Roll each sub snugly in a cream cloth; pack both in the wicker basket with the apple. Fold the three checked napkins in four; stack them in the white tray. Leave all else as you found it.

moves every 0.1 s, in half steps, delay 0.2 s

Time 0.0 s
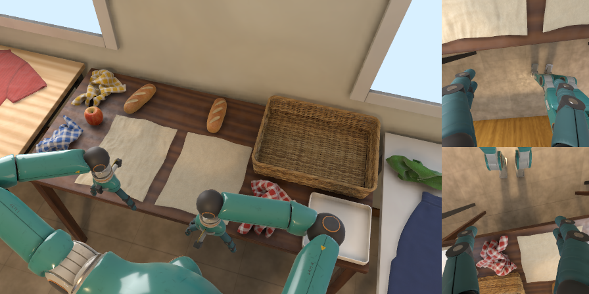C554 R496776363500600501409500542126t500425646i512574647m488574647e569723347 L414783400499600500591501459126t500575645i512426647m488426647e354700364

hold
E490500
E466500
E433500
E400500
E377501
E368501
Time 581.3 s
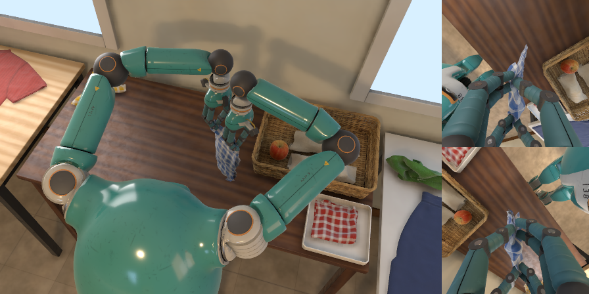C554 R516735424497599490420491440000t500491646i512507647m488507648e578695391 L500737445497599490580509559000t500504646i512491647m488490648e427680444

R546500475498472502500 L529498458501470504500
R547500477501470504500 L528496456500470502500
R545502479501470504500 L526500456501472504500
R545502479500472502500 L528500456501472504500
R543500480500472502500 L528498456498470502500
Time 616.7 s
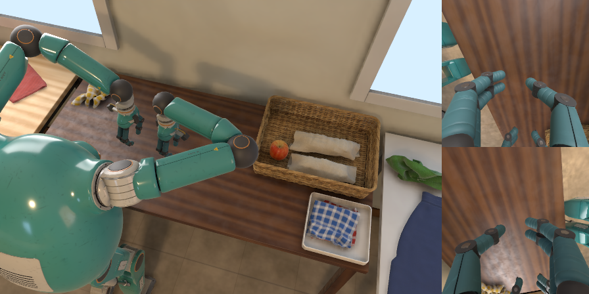C554 R459776448500600500449500414032t500474646i512524646m488524647e517714401 L423776461500600500551500586034t500526646i512475646m488475646e359684477

E626476
E598481
E562488
hold
hold
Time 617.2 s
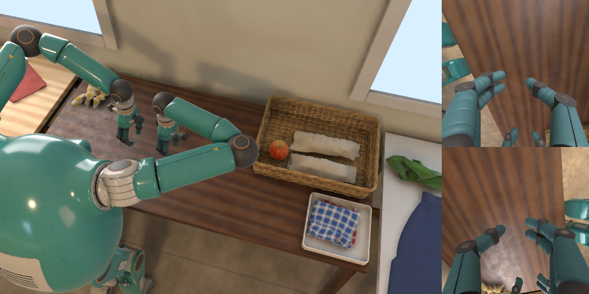C554 R459776448500600500449500414032t500474646i512524646m488524647e517714401 L423776461500600500551500586034t500526646i512475646m488475646e359684477

hold
hold
hold
hold
L484500511500508500500t500502500i500498500m500498500
L463500524500516500500t500510500i500490500m500490500
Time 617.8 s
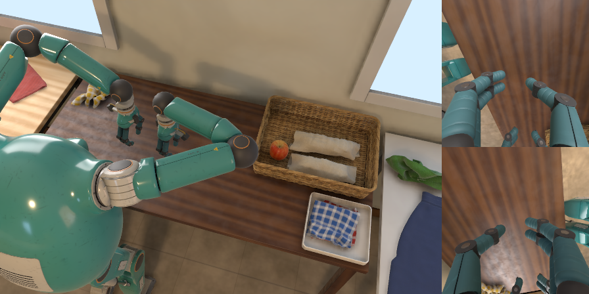C554 R459776448500600500449500414032t500474646i512524646m488524647e517714401 L423776461500600500551500586034t500526646i512475646m488475646e359684477

L442500540500526500500t500511500i500489500m500489500
L430500551500534500500
L423502553500536500500
L423502555500536500500
L425504556500536500500
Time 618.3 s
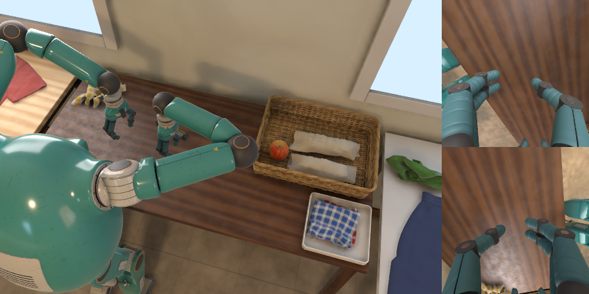C554 R459776448500600500449500414032t500474646i512524646m488524647e517714401 L410776470500600500568500573054t500536646i512465646m488465647e347684481

L427504554500538500500
L429504554500538500500e426506505
L431504557500536500500
L433504555500536502500
L433506555500538502500
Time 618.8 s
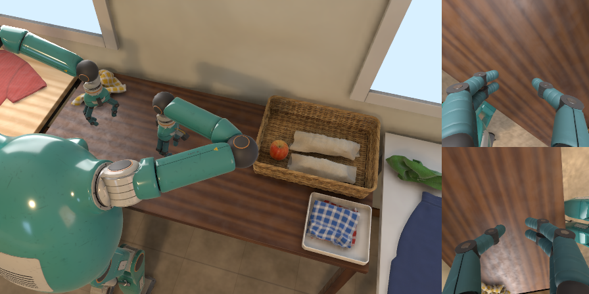C554 R459776448500600500449500414032t500474646i512524646m488524647e517714401 L392777483500600500587500549056t500537646i512464646m488464646e325686485

L435506556500538500500
L437506556500536500500
L439506556500536500500
L439508556500538500500e455510490
L439510558502538500500e459510491
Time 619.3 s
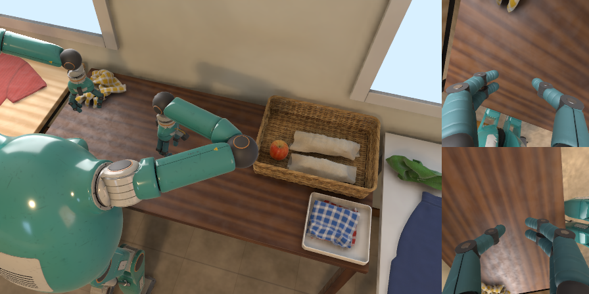C554 R459776448500600500449500414032t500474646i512524646m488524647e517714401 L373779500500600500599500514056t500537646i512464646m488464646e308690485

L439512558502536500500e463514491
L441518557500536500500e468520494
L443514559500538500500e474518495
L445522557500538500500e480522498
L447524558500538500500
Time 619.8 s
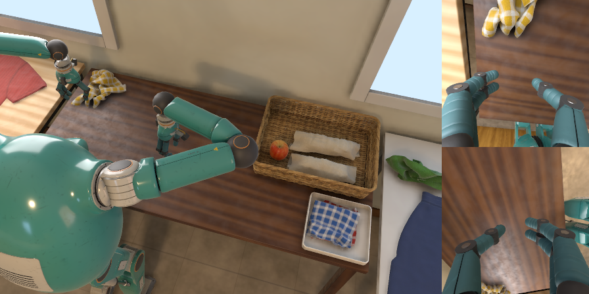C554 R459776448500600500449500414032t500474646i512524646m488524647e517714401 L356782515500600500598500480056t500537646i512464646m488464646e297694482

L453524559502538500500
L458530555502538500500
L464540555500536500500
L469548551500534500500
L478550541502528500500
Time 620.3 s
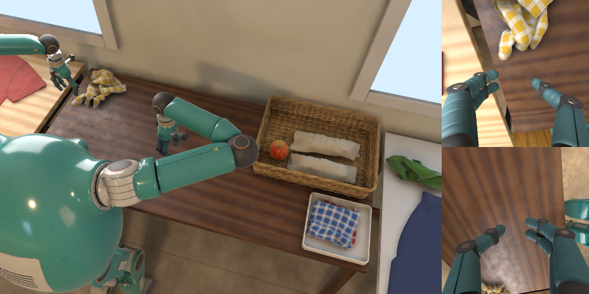C554 R459776448500600500449500414032t500474646i512524646m488524647e517714401 L343789531500600500585500448056t500537646i512464646m488464646e293701483

L487546530502522500500
L493528515
L499510504
hold
hold
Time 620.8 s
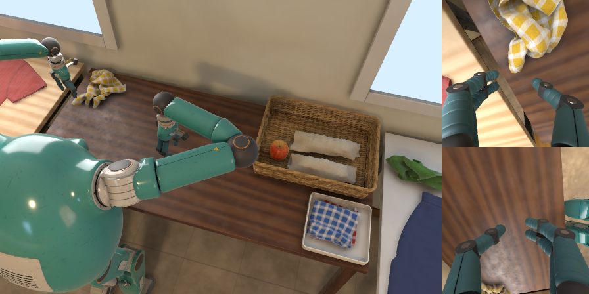C554 R459776448500600500449500414032t500474646i512524646m488524647e517714401 L339800539500600500574500433056t500537646i512464646m488464646e297710485

L502512500t500497500i500503500m500503500
L502526498t500495499m500504500
L505540497t500497500m500503500
L505546497t500494499i500504500m500504500
L504546499t500501500i500501500m500501500
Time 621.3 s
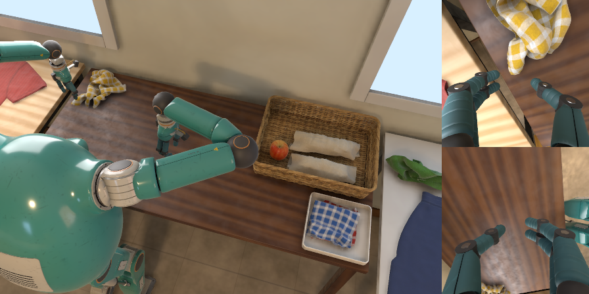C554 R459776448500600500449500414032t500474646i512524646m488524647e517714401 L339803538500600500574500433051t500534645i512466646m488466647e297712486

L504538499m500499500
L502532498i500499500m500499500
L500528500
L500522500e510508502
L500516500
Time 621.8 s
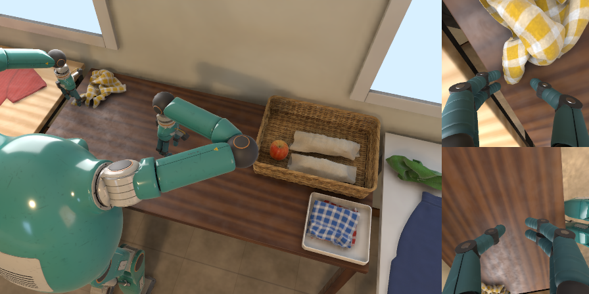C554 R459776448500600500449500414032t500474646i512524646m488524647e517714401 L340813538500600500574500433049t500534645i512468646m488467647e300718487

L502508500
hold
hold
L500500502
hold
hold
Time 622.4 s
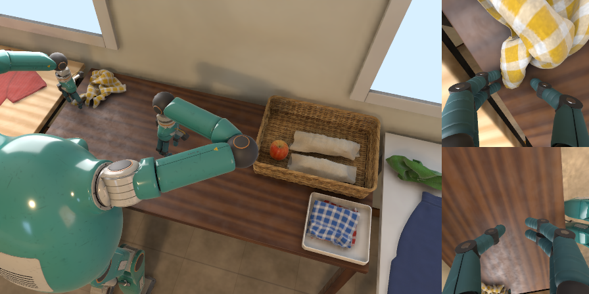C554 R459776448500600500449500414032t500474646i512524646m488524647e517714401 L340817538500600500574500433050t500534645i512467646m488467647e302720487

Lt500496500i500504500m500504500
Lm500505500
Lt500496500i500505500m500505500
Lt500496500i500504500m500505500
Lt500496500i500504500m500505500
Lt500496500i500504500m500505500
Lt500496500i500504500m500505500
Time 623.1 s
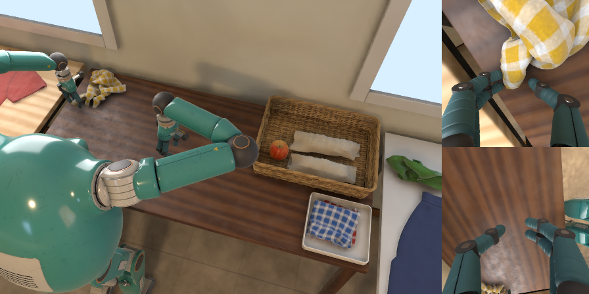C554 R459776448500600500449500414032t500474646i512524646m488524647e517714401 L340817538500600500574500433041t500530645i512472646m488472647e302720487

Lt500496500i500504500m500505500
Lt500496500i500504500m500505500
Lt500496500i500504500m500505500
Lt500496500i500504500m500505500
Lt500496500i500504500m500505500
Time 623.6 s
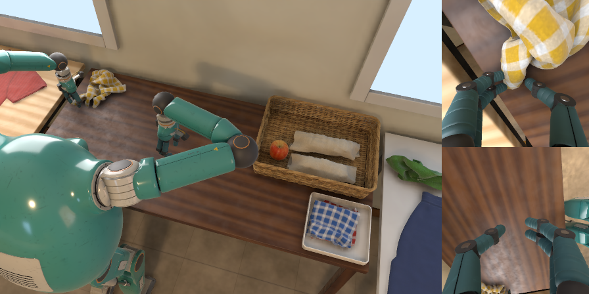C554 R459776448500600500449500414032t500474646i512524646m488524647e517714401 L340817538500600500574500433029t500524645i512478646m488479647e302720487

Lt500496500i500504500m500505500
Lt500496500i500504500m500505500
Lt500496500i500504500m500505500
Lt500496500i500504500m500505500
Lt500496500i500504500m500505500
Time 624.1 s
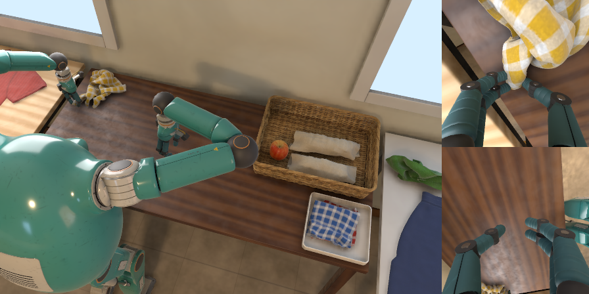C554 R459776448500600500449500414032t500474646i512524646m488524647e517714401 L340817538500600500574500433017t500518645i512483646m488486647e302720487

Lt500496500i500504500m500505500
Lt500496500i500504500m500505500
Lt500496500i500504500m500505500
Lt500496500i500504500m500505499
Lt500496500i500504500m500506499
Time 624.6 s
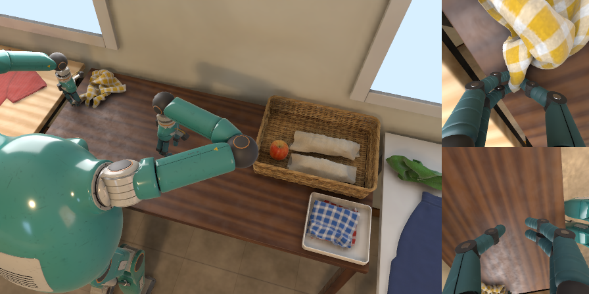C554 R459776448500600500449500414032t500474646i512524646m488524647e517714401 L340817538500600500574500433006t500513645i512488646m488492647e302720487

Lt500496500i500504500m500504500
Lt500495500i500505500m500504500
Lt500499500i500506500
Li500507499
Lt500497499i500505499
Lt500493497i500504497m500506497
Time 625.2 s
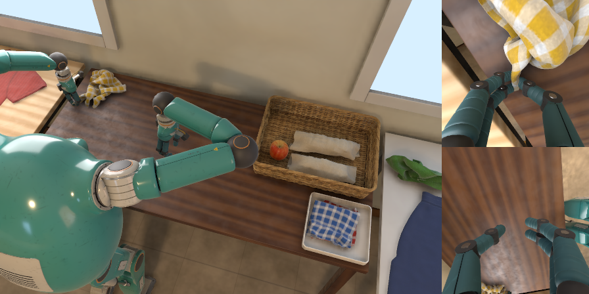C554 R459776448500600500449500414032t500474646i512524646m488524647e517714401 L340817538500600500574500433000t500510647i512492648m488496648e302720487

Lt500489495i500506496m500508496
Lt500489496i500506497
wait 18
L502486500
L504468501
L510446502
L512434500
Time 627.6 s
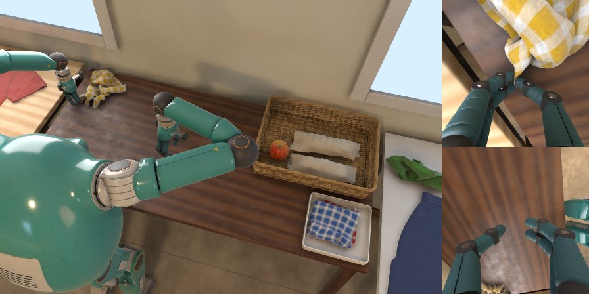C554 R459776448500600500449500414032t500474646i512524646m488524647e517714401 L340816538500600500574500433000t500509646i512494647m488496648e301720487

L514426499
L515428497500498500500
L515428497498496500500
L517428495498496500500
L519428495500496500500
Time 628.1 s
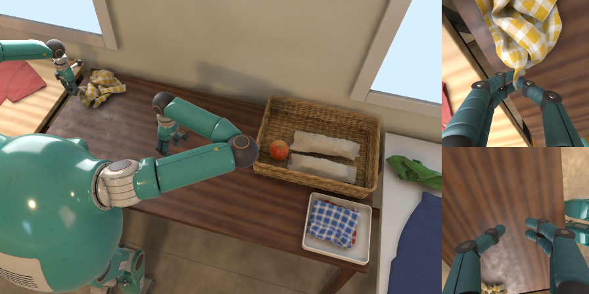C554 R459776448500600500449500414032t500474646i512524646m488524647e517714401 L343799538500600501575501433000t500509646i512494647m488496648e299710486

L521428496500496500500e505458495
L521430494500496500500
L521432494502496500500
L522432490504494499500
L525432486507492497500
